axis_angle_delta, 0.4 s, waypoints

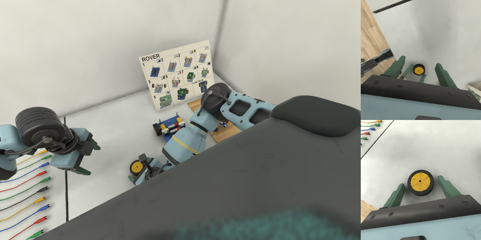R 384 44 769, 66 38 -65, 50 -86 0, 84. L 432 163 912, 1 0 -100, 88 -47 1, 78. Base. Camera 142 -34 1371, 52 -27 -81, -46 -89 0

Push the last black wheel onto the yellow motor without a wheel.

right position: 0.0 0.1 0.0; rotation: -0.07 0.97 0.22 0.4; gripper: 4.5
left position: -0.1 0.1 0.0
base: 0.0 0.0 0.0
